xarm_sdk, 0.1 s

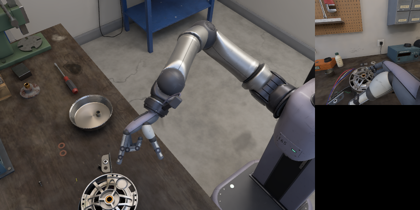R 580 -149 1095, 38 70 -61, 88 -48 0, 61, tips 12 -11 103, 13 89 104, 5 37 62, -8 34 55. Camera 736 167 1723, -35 -52 -77, -81 58 -2
arm.set_servo_cartesian([579.8, -148.6, 1094.7, -179.7, -52.8, 60.9])
arm.set_gripper_position(641)
arm.move_thumb(12.3, -10.6, 103.2)
arm.move_index(13.0, 89.0, 103.8)
arm.move_middle(5.1, 36.6, 62.3)
arm.move_ring(-8.4, 33.8, 55.3)

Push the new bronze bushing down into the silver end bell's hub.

finish()
